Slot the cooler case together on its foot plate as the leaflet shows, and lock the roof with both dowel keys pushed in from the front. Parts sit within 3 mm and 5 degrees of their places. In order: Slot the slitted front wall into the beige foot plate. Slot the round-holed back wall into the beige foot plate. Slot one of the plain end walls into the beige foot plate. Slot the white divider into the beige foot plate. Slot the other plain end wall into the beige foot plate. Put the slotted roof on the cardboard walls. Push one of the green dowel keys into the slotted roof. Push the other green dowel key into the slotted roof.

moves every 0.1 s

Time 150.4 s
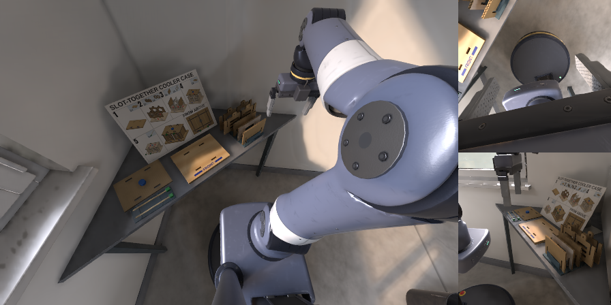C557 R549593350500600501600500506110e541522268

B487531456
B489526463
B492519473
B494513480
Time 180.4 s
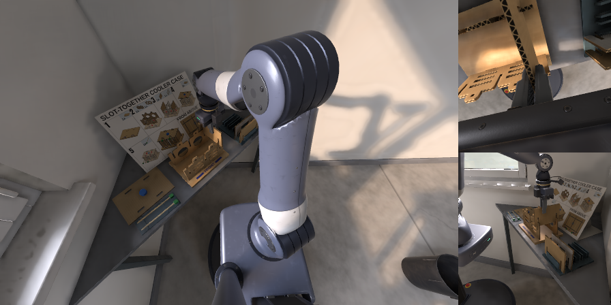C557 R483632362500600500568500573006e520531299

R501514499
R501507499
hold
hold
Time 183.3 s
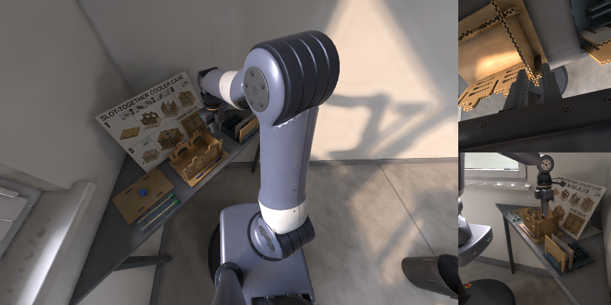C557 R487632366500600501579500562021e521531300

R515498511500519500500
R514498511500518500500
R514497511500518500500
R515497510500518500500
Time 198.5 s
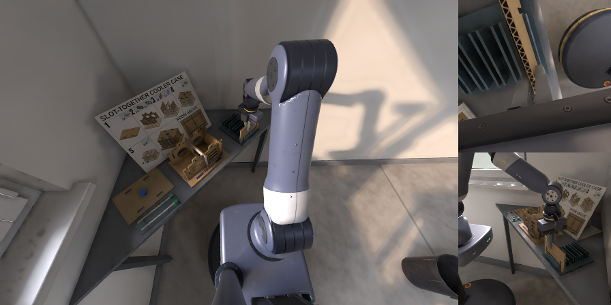C557 R524652384500600501573501431006e533540319

R500497499
R500486499
R501473500
R501463499
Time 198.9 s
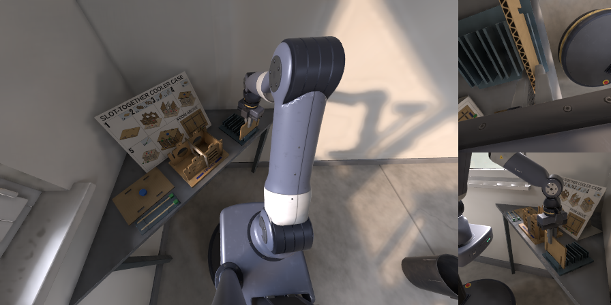C557 R524644384500600501573501431006e533538316

R499459498500499500500
R492460493500496500500
R485463488499492500500
R478471482499488500500
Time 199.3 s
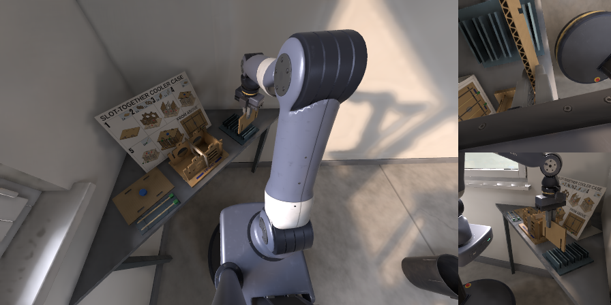C557 R519627381500600501578501438006e533532307

R472478478500484500500
R469482476500482500500
R470482476500482500500
R470482476499482500500
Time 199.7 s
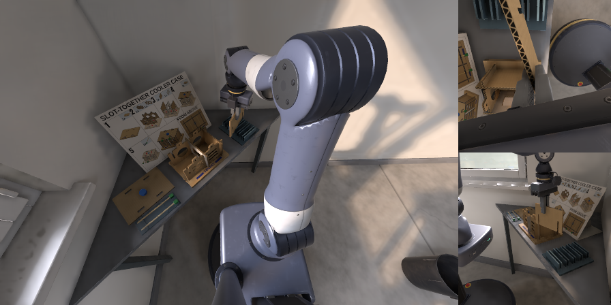C557 R506619370500600501592500461006e530528297

R470482477499482501500
R469482476500482501500
R471483476500483500500
R470482476499482500500
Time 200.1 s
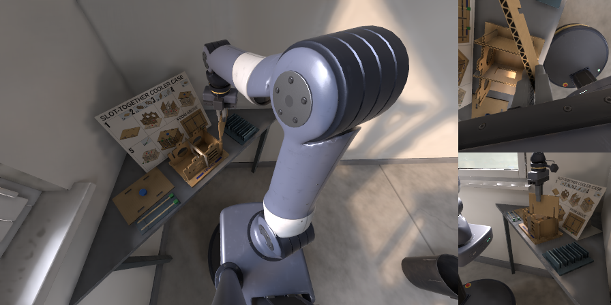C557 R492611360500600501599500488006e528526289

R470482477499482501500
R470483477500483501500
R470482477500482500500
R470482477499482500500
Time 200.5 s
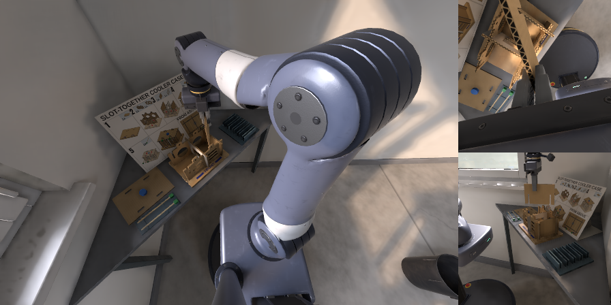C557 R479603350500600501599500515006e527525283

R470483477499483500500
R471483477500483501500
R470485476500482501500
R469491475499482500500
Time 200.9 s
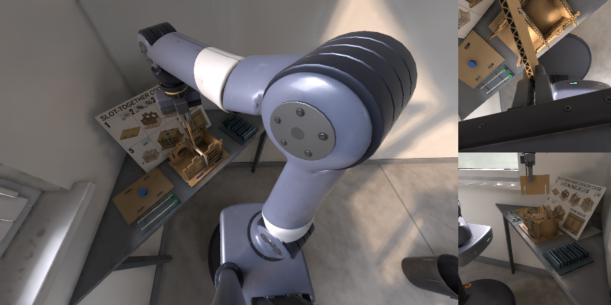C557 R467597340500600501592500538006e525525280

R469500476499483500500
R473515479500483500500
R479528483500484501500
R487535489499485501500
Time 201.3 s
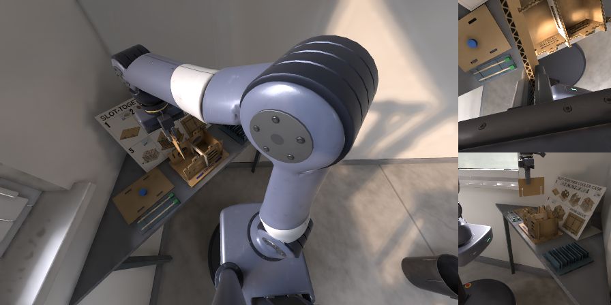C557 R454605330500600500578500563006e520526281

R494534495500487501500
R499528498500490500500
R501518500500493500500
R501509500
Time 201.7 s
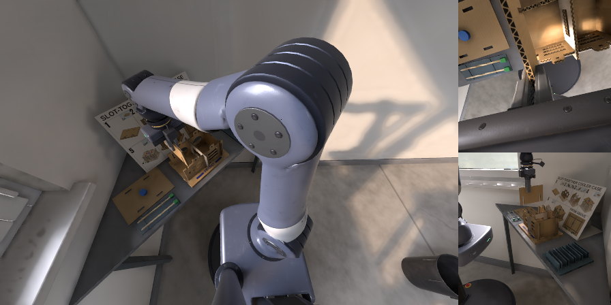C557 R453616330500600500568500573006e516527283

hold
hold
hold
R501513499500500501500
R500526499501500501500
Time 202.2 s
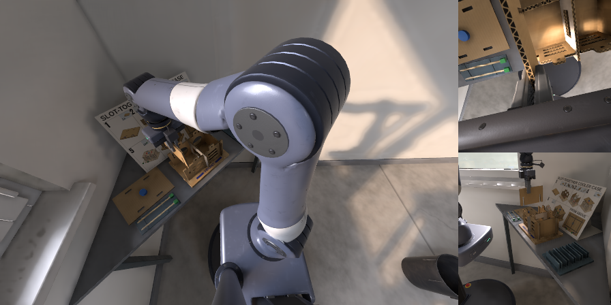C557 R453618330500600500568500573006e516527283

R500532500
R500533500
R501527500
R501519499
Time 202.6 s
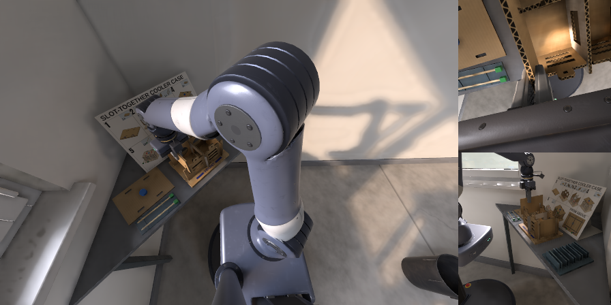C557 R452632330500600501568500573006e511529287

R502510499
hold
hold
hold
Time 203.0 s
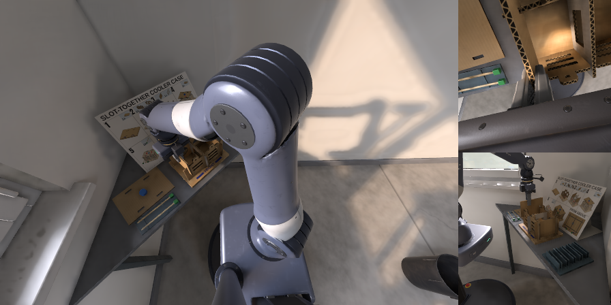C557 R452635329499600501568500573006e510530287

R500503500
R500507500499500500500
R501509500
R502510500
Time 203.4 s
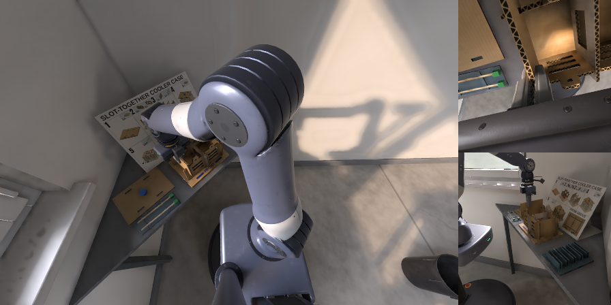C557 R452638330500600500568500573006e509531289

R502516500
R501520500
R501520500
R501516499
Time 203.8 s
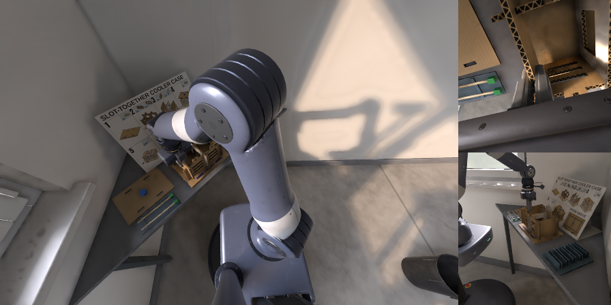C557 R452646330500600500568500573006e505533291

R501511499
R501508500
R501504500
hold
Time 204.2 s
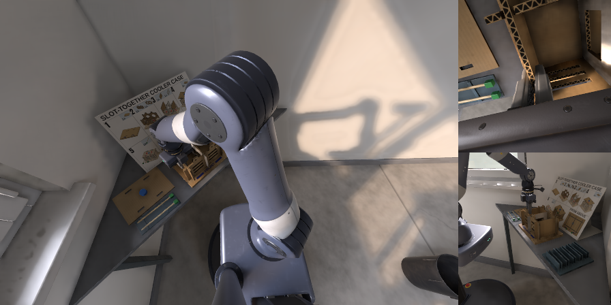C557 R452650330499600500568500573006e503534293

hold
R501500500500500500540
hold
hold
hold
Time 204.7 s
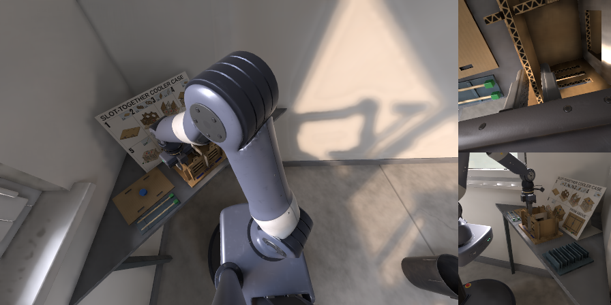C557 R452650330500600500568500573024e503534293

hold
hold
hold
hold
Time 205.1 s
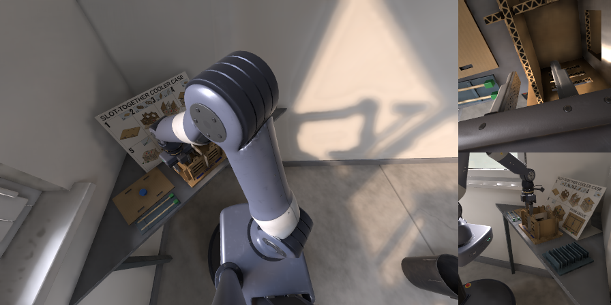C557 R452650330500600500568500573046e503534293

R501497499
R501487499
R499475499
R494468497
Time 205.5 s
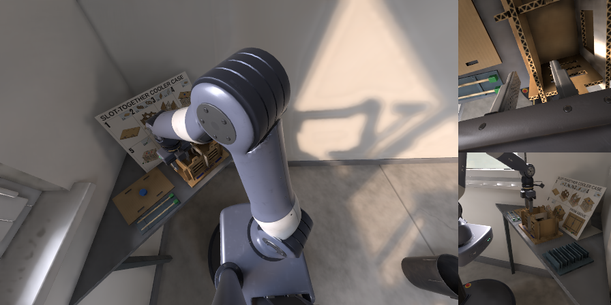C557 R452642329499600500568500573046e506532291

R488469493
R476485488
R466504483
R460515480
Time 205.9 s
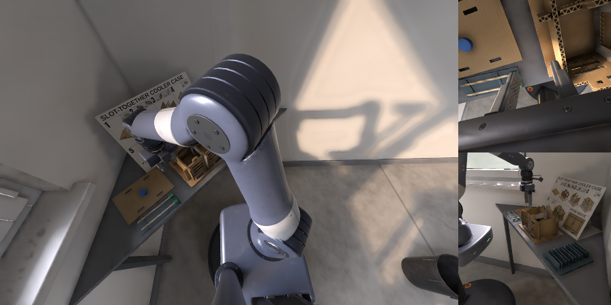C557 R440639323500600500568500573046e503533288

R460518480
R461519481
R462520481
R462520481
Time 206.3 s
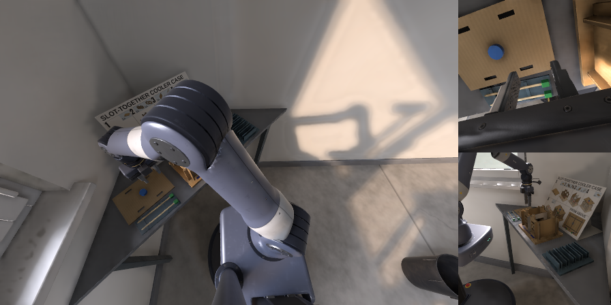C557 R422647314500600500568500573046e489541288

R463518481
R466517483
R474516487
R483515492500500500500
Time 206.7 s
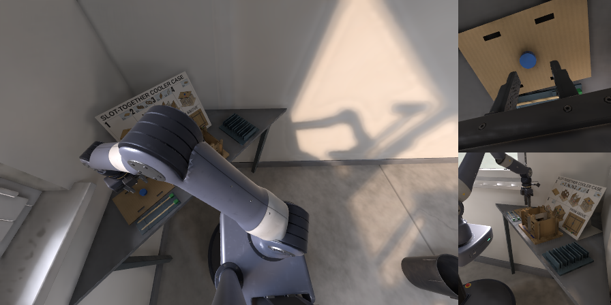C557 R409655308500600500568500573046e478550287

R491512495
R498506498
hold
hold
hold
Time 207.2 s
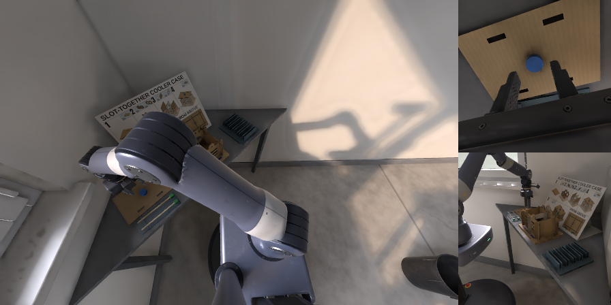C557 R407658307500600500568500573046e475552286

R501508499
R502516498500500501500
R502520498
R502519499
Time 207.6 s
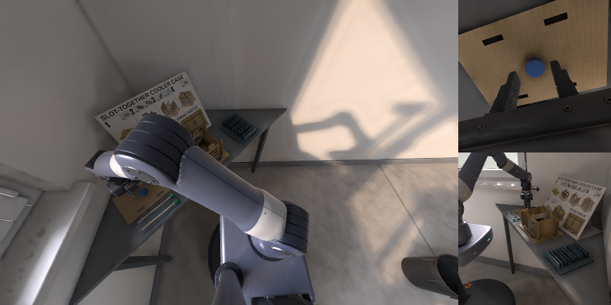C557 R407664306500600500568500573046e473555287

R502515499
R501510499
R501505500
hold
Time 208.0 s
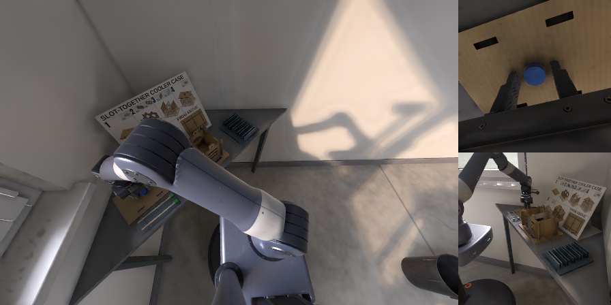C557 R408669306500600500568500573046e471557287

hold
hold
R500499500500500500460
R500499500500500500460
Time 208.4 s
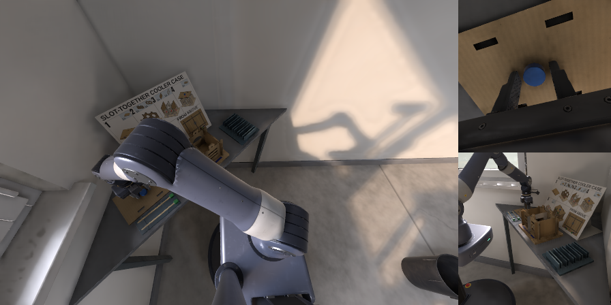C557 R408669306499600500568500573042e471557287

R501500499500500500460
R501500499500500501467
hold
R501500500500500500500
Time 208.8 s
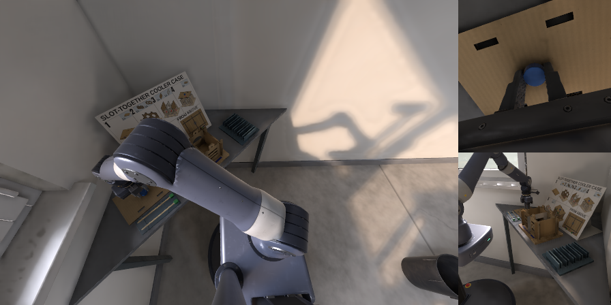C557 R408669306499600500568501573028e471557287

R501493500
R501480500
R501467500
R501462500
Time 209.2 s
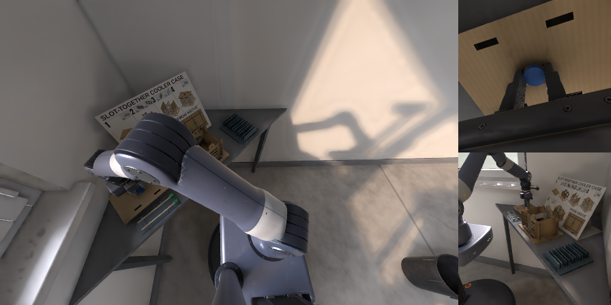C557 R408661306499600500568501573028e474553286

R502458501
R504457502
R509460506
R515461511
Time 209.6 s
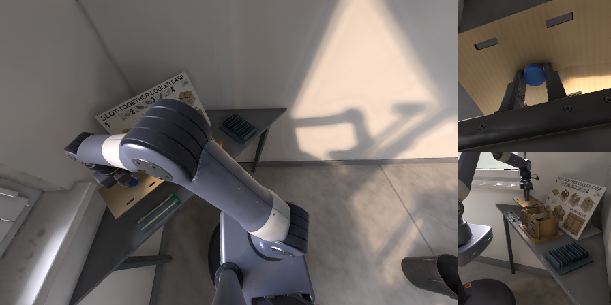C557 R410641308499600500568501573028e482545285

R523465517
R531472522
R536483526
R539490529
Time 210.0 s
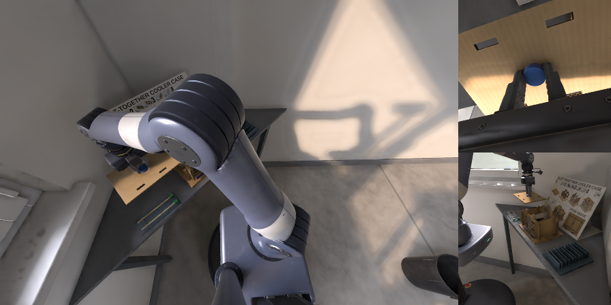C557 R421631317499600500568501573028e493538286

R541495530
R541497530
R542497530
R541496530
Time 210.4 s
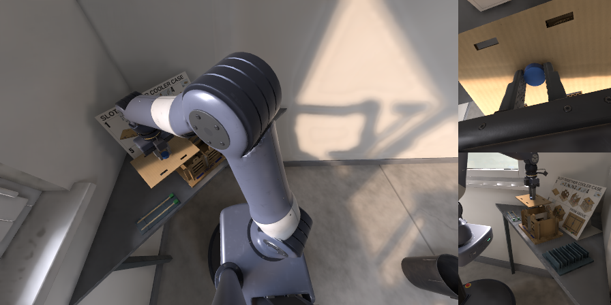C557 R441630332499600500568501573028e503533289

R541497530500500499500
R540497530
R539498528
R533499524
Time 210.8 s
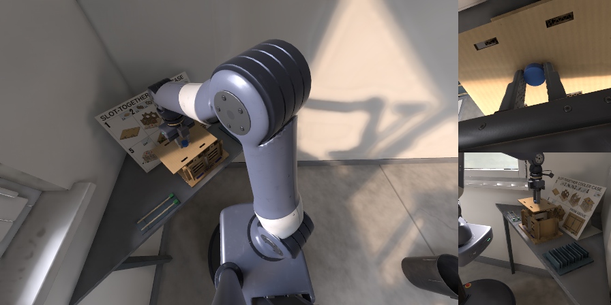C557 R458629345499600500568501573028e511531293

R526502519
R517507511
R508507505
R503503502
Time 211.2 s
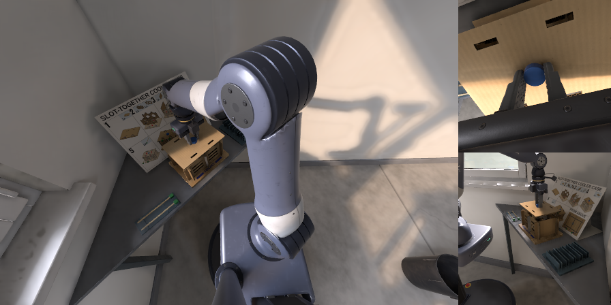C557 R464631350500600500568500573028e513531295

R502500500
hold
hold
R500500499
R500502500
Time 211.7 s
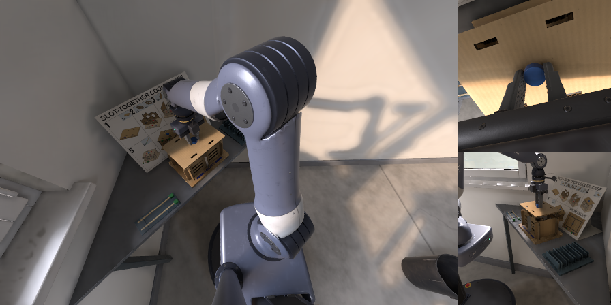C557 R464632350500600500568500573028e513531295

R500504500
R501505500
R501505499500500501500
R501504499
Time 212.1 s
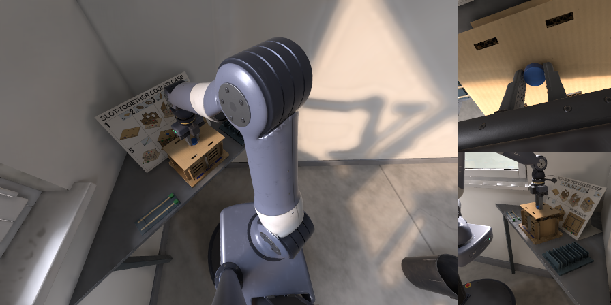C557 R464634350499600500568501573028e513532296

R501504499
R501504500
R501504500
R501504500
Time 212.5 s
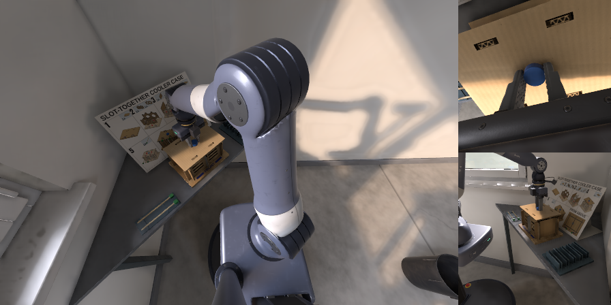C557 R464636350499600500568501573028e512532297

R501504500
R501504499
R501505499
R500505500
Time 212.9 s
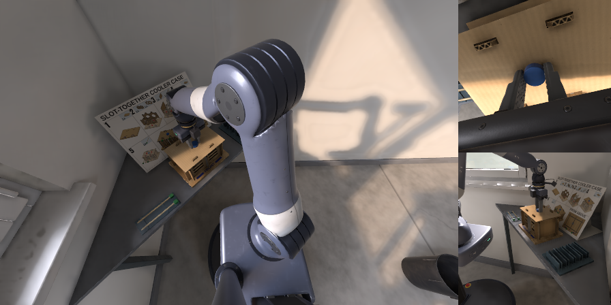C557 R464638350499600500568501573028e511533297

R501504500
R501504500
R501503499
hold
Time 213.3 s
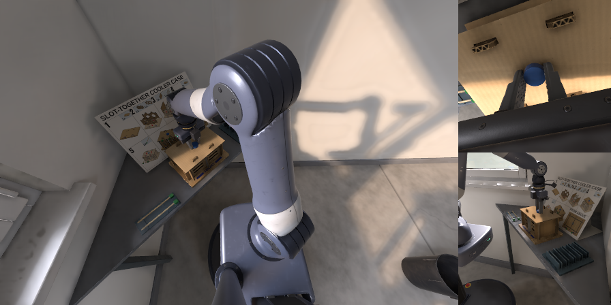C557 R464640350499600500568500573028e510533298

hold
hold
R501500500500500500510
hold
hold
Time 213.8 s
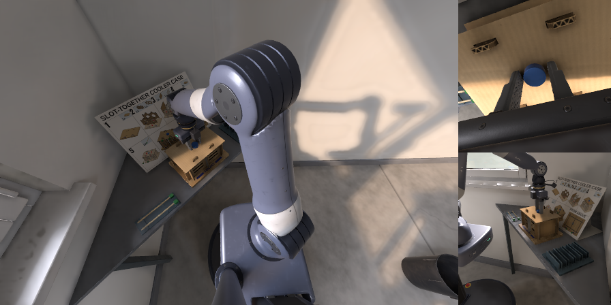C557 R464640350500600500568500573038e510533298

hold
R501492499
R501478499
R499471495500497500500
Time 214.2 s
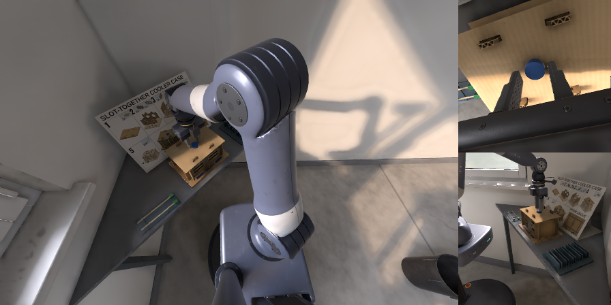C557 R464636350500600500568500573038e512532297

R497475488500492500500
R494484481500488500500
R493496477500484500500
R493503477500482500500
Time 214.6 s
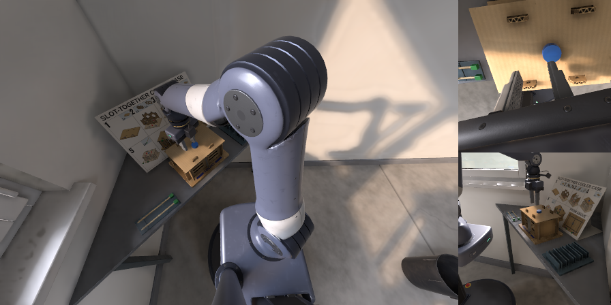C557 R461629341500600500551500586038e514529291

R493505477500482500500
R492504476500481500500
R492504475499481500500
R492504476499481500500
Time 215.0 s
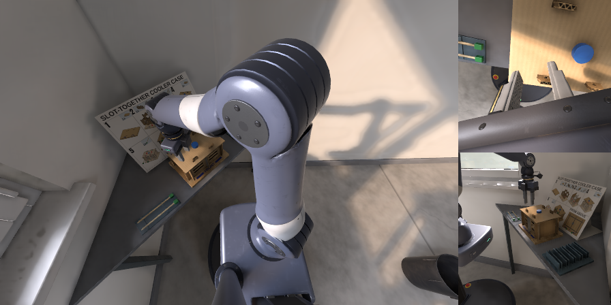C557 R457632331500600500525500597038e513529287

R493505476500481501500
R493505476500482501500
R493504476500482500500
R492504477500482500500
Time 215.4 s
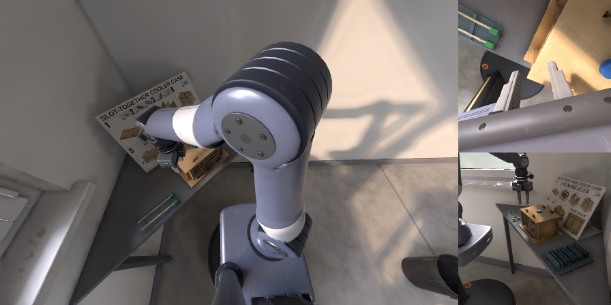C557 R454634322500600501501499600038e513528283

R492504476499481500500
R493504477499481500500
R493505476500481500500
R493506477500482500500
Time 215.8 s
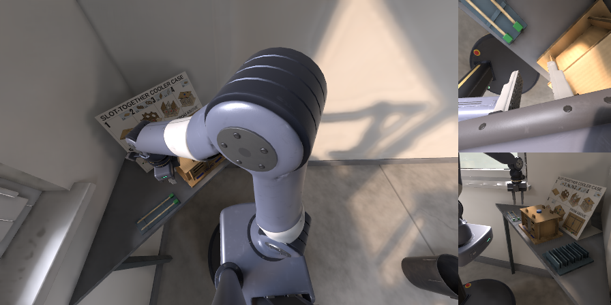C557 R450636311500600500472500596038e511528280

R493508477500482500500
R493512479500482501500
R493517480499482501500
R495524482499483500500
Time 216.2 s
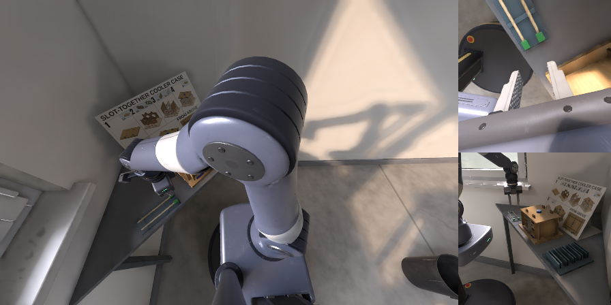C557 R446643301500600500443500583038e507529278

R496532486500486500500
R498532491500489500500
R500525496500492500500
R500515499500495501500
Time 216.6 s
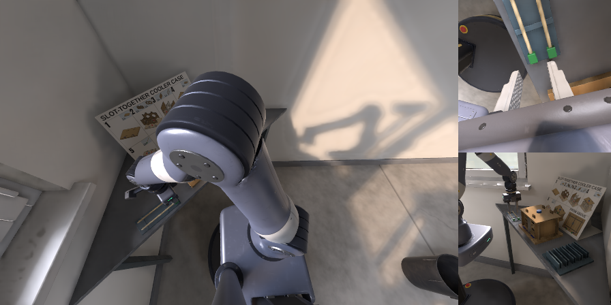C557 R445656297500600500431500573038e499533280

hold
R502501500
hold
hold
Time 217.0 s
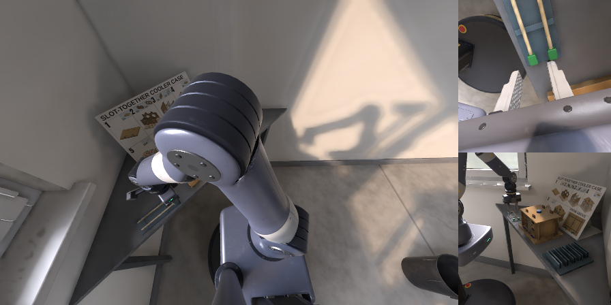C557 R445656297500600500431500572038e498533280

R501508499500500500487
R501518499
R502522499
R502521499
